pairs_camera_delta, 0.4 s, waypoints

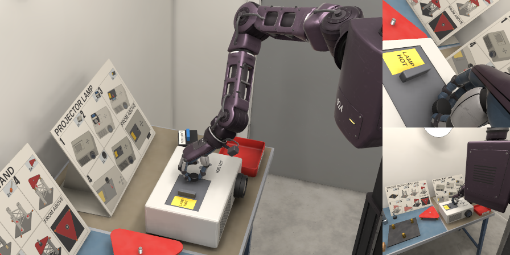R 8 133 1575, -2 82 57, -100 3 -8, 17, tips 14 25 104, 20 55 105, 3 53 104, -8 34 53, -18 33 48. Base. Camera 1926, 2 -82 -57

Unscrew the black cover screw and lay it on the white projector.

position x=-1 y=-1 z=+0 rotation rx=+1.0 ry=-42.1 rz=-29.1 grip=-14 thumb thumb_x=+0 thumb_y=+22 thumb_z=-8 index index_x=-1 index_y=-10 index_z=-3 middle middle_x=+2 middle_y=-10 middle_z=-4 ring ring_x=+0 ring_y=+0 ring_z=-3 little little_x=+0 little_y=+0 little_z=-3 | base forward=+0 left=+0 turn_left=+0.0
